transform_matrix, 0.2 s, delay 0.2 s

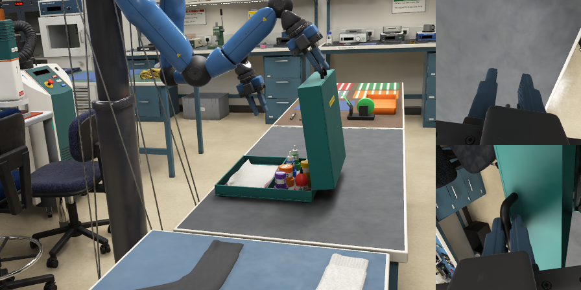R 671 -111 379, 55 0 -83, -83 1 -55, 10. L 404 167 183, 34 0 -94, -94 1 -34, 28. Base. Camera 870 -1621 586, -33 90 -28, 94 32 -6
right matrix: -0.013 -0.834 0.551 0.671 -1.000 0.014 -0.003 -0.111 -0.005 -0.551 -0.834 0.379; gripper: 0.010
left matrix: -0.004 -0.940 0.342 0.404 -1.000 0.005 0.002 0.167 -0.004 -0.342 -0.940 0.183; gripper: 0.028
base: 0.000 0.000 0.000

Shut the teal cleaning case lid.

right matrix: -0.009 -0.802 0.597 0.606 -1.000 0.007 -0.007 -0.111 0.001 -0.597 -0.802 0.373; gripper: 0.008
left matrix: -0.004 -0.939 0.344 0.403 -1.000 0.005 0.001 0.167 -0.003 -0.344 -0.939 0.183
